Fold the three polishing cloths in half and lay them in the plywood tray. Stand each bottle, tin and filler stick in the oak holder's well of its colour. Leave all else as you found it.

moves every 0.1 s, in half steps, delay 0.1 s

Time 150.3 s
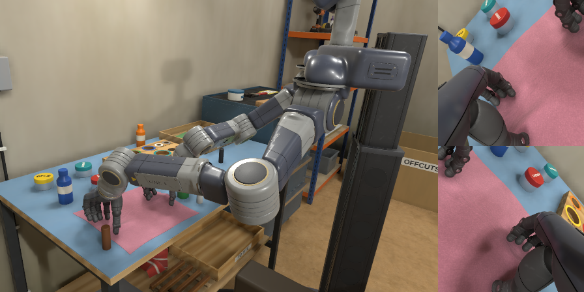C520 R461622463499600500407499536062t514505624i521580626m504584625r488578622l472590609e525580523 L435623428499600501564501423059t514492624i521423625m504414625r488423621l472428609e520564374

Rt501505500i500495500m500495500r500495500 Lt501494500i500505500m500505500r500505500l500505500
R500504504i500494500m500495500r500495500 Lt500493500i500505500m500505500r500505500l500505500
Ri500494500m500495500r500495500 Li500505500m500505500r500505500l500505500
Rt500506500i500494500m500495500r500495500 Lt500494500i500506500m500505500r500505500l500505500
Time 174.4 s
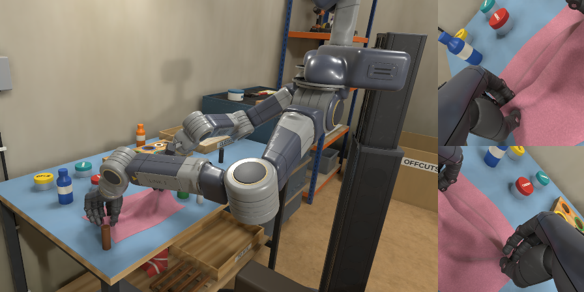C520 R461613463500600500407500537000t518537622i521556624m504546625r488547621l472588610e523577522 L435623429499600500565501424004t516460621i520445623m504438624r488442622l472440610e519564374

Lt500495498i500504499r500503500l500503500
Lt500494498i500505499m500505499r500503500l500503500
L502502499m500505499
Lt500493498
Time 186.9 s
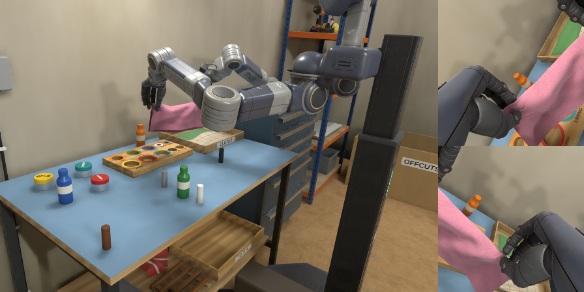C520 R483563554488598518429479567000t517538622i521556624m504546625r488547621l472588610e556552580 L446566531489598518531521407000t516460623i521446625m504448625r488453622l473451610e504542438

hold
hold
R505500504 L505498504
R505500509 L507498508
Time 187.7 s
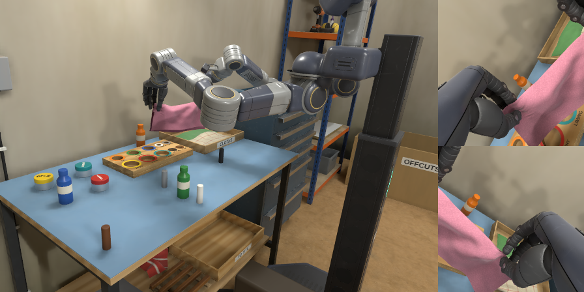C520 R484563557487598518427478565000t517538622i521556624m504546625r488547621l472588610e557554584 L448567533488598518532521408000t516460623i521446625m504448625r488453622l473451610e504542439

R514502536501496502500 L520500530501494502500
R515502542503494501500 L523500535501494502500e493488511
R517502550503492501500 L526502541503492501500e490486515
R519504554501492502500 L529502546504492502500e490486515
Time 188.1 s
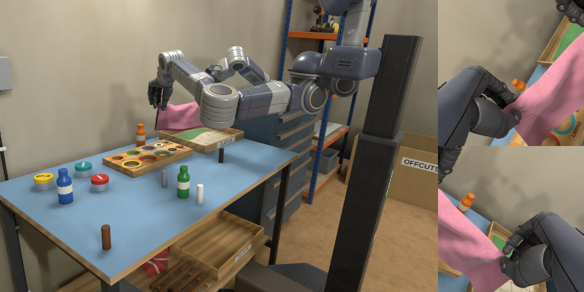C520 R486563566486597519425477562000t517538622i521556624m504546625r488547621l472588610e561557593 L451567540486597518536522409000t516460623i521446625m504448625r488453622l473451610e502540441

R519504558501492502500 L530502548502492503500
R520502560502490503500e534514552 L528502549502490503500
R520502560504490502500 L529502550504490502500
R520502560503492501500 L531502549504492502500
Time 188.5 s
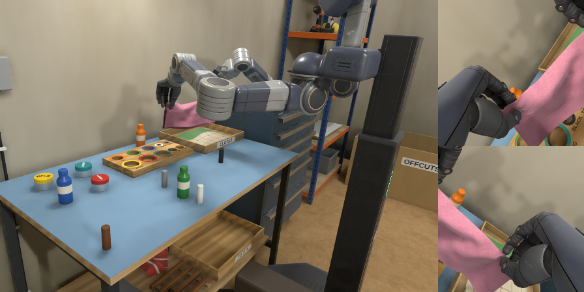C520 R490564579483597519421475556000t517538622i521556624m504546625r488547621l472588610e568561604 L457568551483597519542525413000t516460623i521446625m504448625r488453622l473451610e500536445

R519504558501492502500 L531504549502492503500
R519504558502490503500 L529504550502490503500
R520504560504490502500 L529504550503490501500
R520504560504492502500 L531504549503492501500e484492541
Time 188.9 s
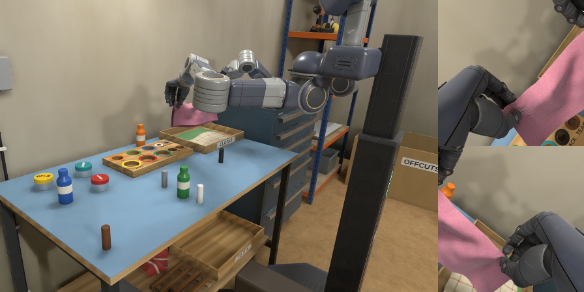C520 R494566592480596520418472550000t517538622i521556624m504546625r488547621l472588610e578566613 L463569562480596520547527416000t516460623i521446625m504448625r488453622l473451610e496535454

R519504558501492502500 L531502549502492503500
R519504558501492502500e547514533 L530502548502490503500
R520502560502492503500e548514532 L530504548504490502500
R520502560502490503500 L529504550504490502500
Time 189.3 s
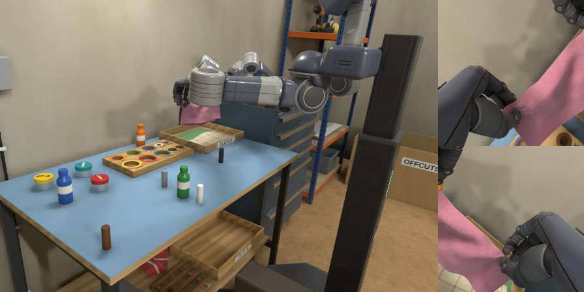C520 R497567605477595520415470544000t517538622i521556624m504546625r488547621l472588610e588570620 L469570573477595520552530420000t516460623i521446625m504448625r488453622l473451610e493534464

R518504559504490502500 L526504550502490503500
R513506559504492502500 L522504550502492503500e493504560
R508508558501492502500 L517508550502492503500e495502560
R502510556502490503500 L510510550504490502500e498504561
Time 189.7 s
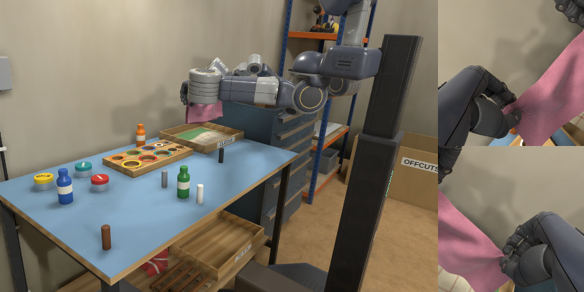C520 R500568618474594520413468537000t517538622i521556624m504546625r488547621l472588610e598573624 L474571585473594520557532424000t516460623i521446625m504448625r488453622l473451610e492535477

R497512555505494504500 L502512547504494502500
R492512551506498506500 L495512544503498505500
R486514545504500507500 L489514541504500507500
R482516540504500507500i500497499 L485516538507500508500
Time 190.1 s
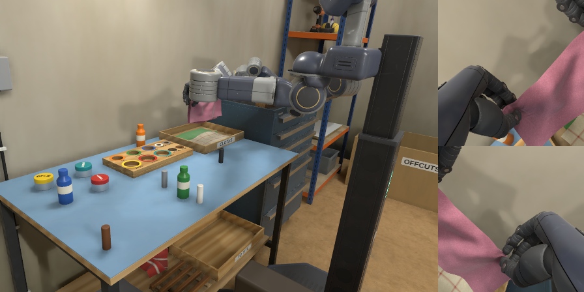C520 R499571630470593522413464533000t517538622i521556624m504546625r488547621l472588610e602575624 L473575595470593521559536428000t516460623i521446625m504448625r488453622l473451610e492538487

R476516539504500507500 L480516537507500508500
R474516540506500506500e500498500 L475516537504500507500
R473518538506500506500e498498501 L474518535504500507500
R475518537504500507500e495500499 L474518535506500506500
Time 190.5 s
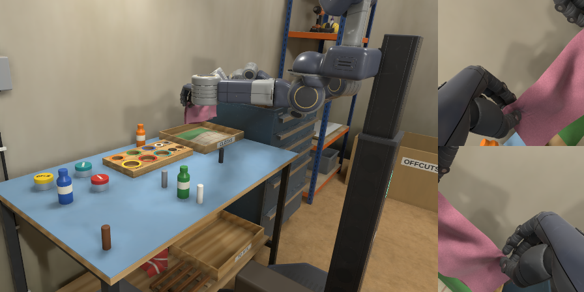C520 R493575640466591525414459531000t517538622i521556624m504546625r488547621l472588610e603576624 L468578604465591524557541429000t516460623i521446625m504448625r488453622l473451610e493542495

R474516535504500507500e491500496 L475518537506500506500
R472516536505500509500e491498496 L474514535504500507500
R473516534505500509500 L476516534504500507500
R477516532506500506500 L477516532506500506500
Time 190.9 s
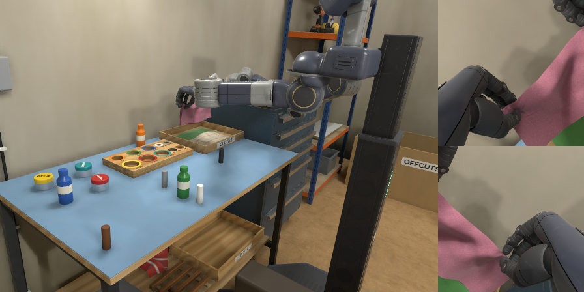C520 R487579649461588527417454530000t517538622i521556624m504546625r488547621l472588610e601576623 L462583613461588527555546430000t516460623i521446625m504448625r488453622l473451610e496545502

R479514528505502504500 L478514526506500506500
R482512522503502505500 L481512520505500504500
R484510516503500505500 L484510516505500504500e508504523
R485512513 L486510515e509504525
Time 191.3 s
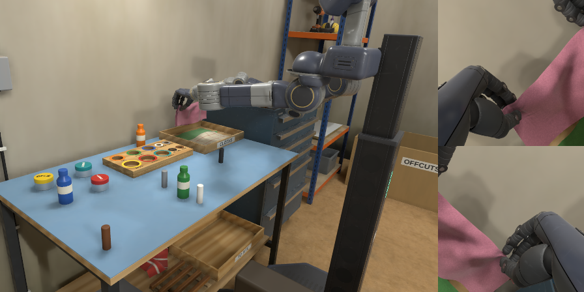C520 R482582655458586530419450529000t517538622i521556624m504546626r488547621l472588610e599575623 L457586619458586530553550432000t516460623i521446625m504448625r488453622l473451610e498548507

R486512512502500503500 L486510512502500503500e510508522
R485512511 L487512510502500503500
R484514509502500503500 L484514509502500503500
R484512509505500504500 L485514511502500503500
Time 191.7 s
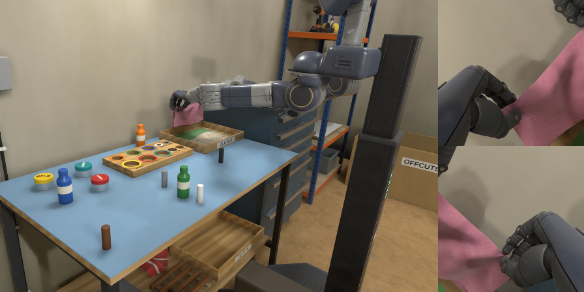C520 R478585658456584531420448528000t517538622i521556624m504546626r488547621l472588610e596575622 L453589622456584531552552432000t516460623i521446625m504448625r488453622l473451610e500550511

R485512511 L484514509502500503500
R484512509502500503500 L486514508504500502500
R487510510502500503500 L488512507504500502500
R488510507502500503500 L490508506502500503500
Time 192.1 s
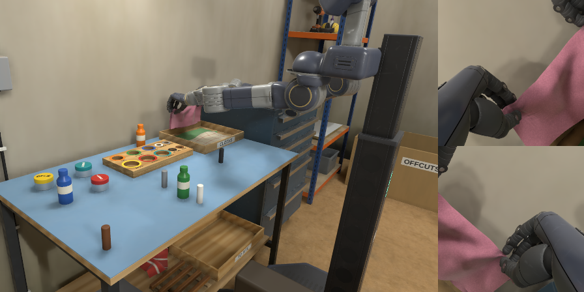C520 R474589661454583533421445527000t517538622i521556624m504546626r488547621l472588610e594574621 L450593625455583533551554433000t516460623i521446625m504448625r488453622l473451610e502552514

R492506502 L493504504
R497502502 L497502502
hold
hold
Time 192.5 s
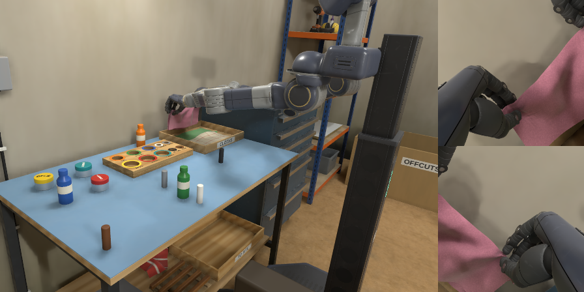C520 R472590662453582533421444527000t517538622i521556624m504546626r488547621l472588610e592573620 L448594627453582533550555434000t516460623i521446625m504448625r488453622l473451610e503553516

hold
hold
L501500495
R501500495
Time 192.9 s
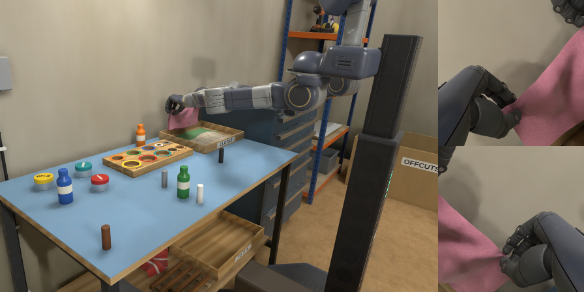C520 R472590662453582533421444527000t517538622i521556624m504546626r488547621l472588610e592573620 L448594627453582533550555434000t516460623i521446625m504448625r488453622l473451610e503553516

L501498495
hold
L501498497
hold
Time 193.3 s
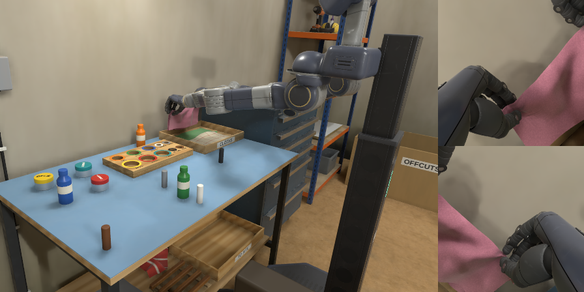C520 R472590662453582533421444527000t517538622i521556624m504546626r488547621l472588610e592574620 L448594626453582533550555434000t516460623i521446625m504448625r488453622l473451610e503553515

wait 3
R502500496 L502500496
R502502496 L502504496
R502506496 L502508496
R503512498 L503512498
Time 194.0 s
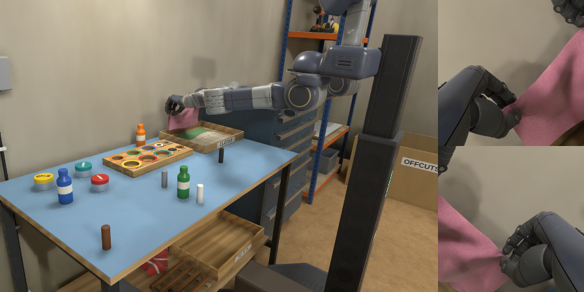C520 R472591662453582533421444527000t517538622i521556624m504546626r488547621l472588610e593574620 L448595626453582533550555434000t516460623i521446625m504448625r488453622l473451610e503554515

R503514498 L503514498503500501500
R505514497 L505514497
R506514494 L506514494
R508512493 L508512493
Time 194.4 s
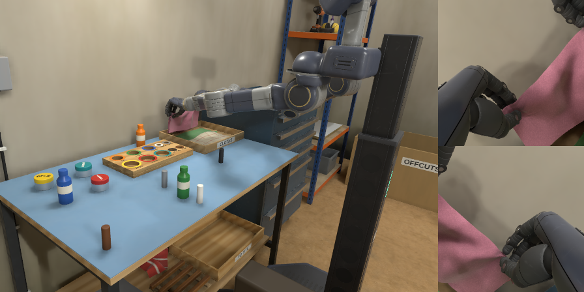C520 R473594662453582533421444527000t517538622i521556624m504546626r488547621l472588610e593576619 L448598626453582534550556434000t516460623i521446625m504448625r488453622l473451610e504557515

R509512492499500498500 L509510492499500498500
R511510491 L509510492
R513510490 L511510491
R513512490 L511510491
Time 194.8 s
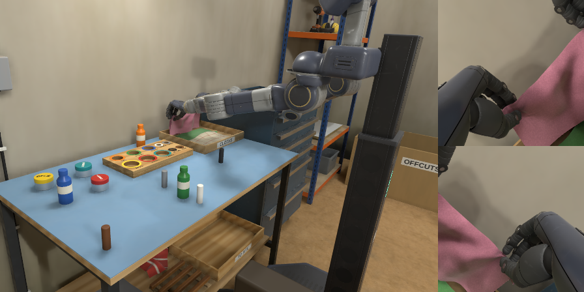C520 R474597660454582533421445527000t517538622i521556624m504546626r488547621l472588610e595579618 L450601625454582534551555434000t516460623i521446625m504448625r488453622l473451610e503558514

R511512491499500498500 L508510491499500498500
R510510490 L508510491e498500501
R512512489 L511510491499500498500
R513512490499500498500 L513510490499500498500
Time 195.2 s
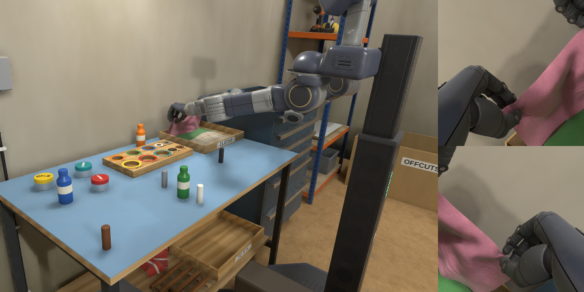C520 R477600659455583533421446527000t517538622i521556624m504546626r488547621l472588610e597582617 L452604623455583533551555433000t516460623i521446625m504448625r488453622l473451610e503559512

R513512490 L513512490499500498500
R515512489499500498500 L513512490499500498500
R515512489498500497500 L513512490498500497500
R514514488 L513510490
